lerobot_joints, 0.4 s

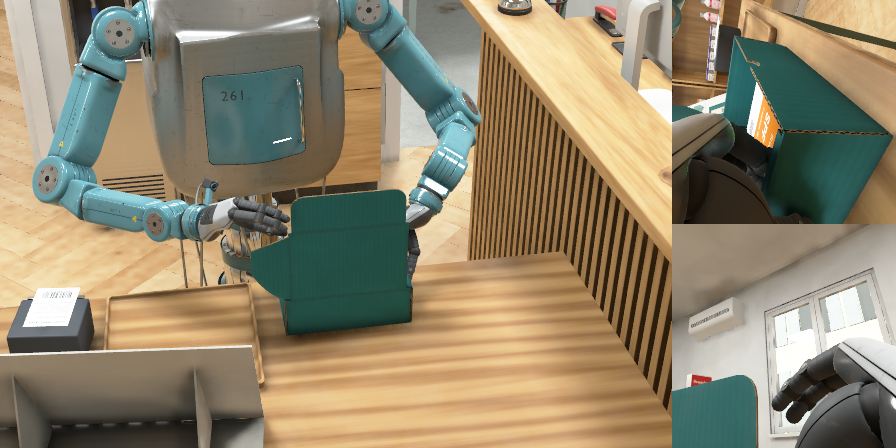R joints 24 31 -39 105 20 6 58, 519 -40 1033, 38 89 -24, 69 -9 72, 46, tips 15 16 124, 21 77 125, 4 77 125. L joints 16 39 -23 107 67 -56 -84, 471 189 849, 57 -6 -82, 8 100 -2, 4, tips 16 -34 124, 24 -52 124, 4 -53 125. Torso joints 330. Base. Camera 1937 -327 1913, -83 22 -52, 27 96 -1
{"right_j1.pos": 23.7, "right_j2.pos": 31.0, "right_j3.pos": -38.6, "right_j4.pos": 104.6, "right_j5.pos": 19.6, "right_j6.pos": 6.3, "right_j7.pos": 57.8, "right_grip.pos": 48, "right_thumb_x.pos": 15.3, "right_thumb_y.pos": 16.3, "right_thumb_z.pos": 124.5, "right_index_x.pos": 21.4, "right_index_y.pos": 76.9, "right_index_z.pos": 125.4, "right_middle_x.pos": 4.4, "right_middle_y.pos": 77.4, "right_middle_z.pos": 124.9, "left_j1.pos": 16.1, "left_j2.pos": 38.8, "left_j3.pos": -22.6, "left_j4.pos": 107.2, "left_j5.pos": 67.1, "left_j6.pos": -55.6, "left_j7.pos": -84.4, "left_grip.pos": 4, "left_thumb_x.pos": 15.8, "left_thumb_y.pos": -33.7, "left_thumb_z.pos": 123.9, "left_index_x.pos": 23.8, "left_index_y.pos": -51.7, "left_index_z.pos": 124.4, "left_middle_x.pos": 4.1, "left_middle_y.pos": -53.0, "left_middle_z.pos": 125.1, "t1.pos": 329.6, "forward.pos": 0.0, "left.pos": 0.0, "turn_left.pos": 0.0}

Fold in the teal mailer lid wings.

{"right_j1.pos": 24.8, "right_j2.pos": 28.0, "right_j3.pos": -39.1, "right_j4.pos": 103.2, "right_j5.pos": 19.5, "right_j6.pos": 4.4, "right_j7.pos": 57.4, "right_grip.pos": 48, "right_thumb_x.pos": 15.4, "right_thumb_y.pos": 16.2, "right_thumb_z.pos": 124.5, "right_index_x.pos": 21.4, "right_index_y.pos": 77.1, "right_index_z.pos": 125.4, "right_middle_x.pos": 4.4, "right_middle_y.pos": 76.8, "right_middle_z.pos": 125.4, "left_j1.pos": 16.0, "left_j2.pos": 38.7, "left_j3.pos": -22.8, "left_j4.pos": 106.5, "left_j5.pos": 67.3, "left_j6.pos": -55.2, "left_j7.pos": -85.1, "left_grip.pos": 0, "left_thumb_x.pos": 18.4, "left_thumb_y.pos": -63.3, "left_thumb_z.pos": 110.8, "left_index_x.pos": 19.0, "left_index_y.pos": -34.6, "left_index_z.pos": 115.6, "left_middle_x.pos": 5.0, "left_middle_y.pos": -42.6, "left_middle_z.pos": 119.3, "t1.pos": 329.6, "forward.pos": 0.0, "left.pos": 0.0, "turn_left.pos": 0.0}
